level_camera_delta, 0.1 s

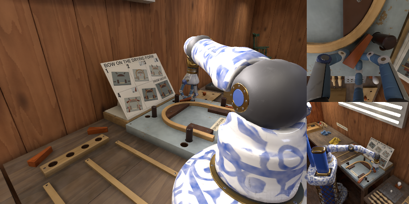R 185 351 910, -11 99 0, -44 -5 90, 24, tips 0 -32 147, 13 8 144, -9 9 144. Base. Camera 414, -2 37 93, 100 6 0

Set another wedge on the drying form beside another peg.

R500500500500500500503t500499499i502501500m497501500 B500500500
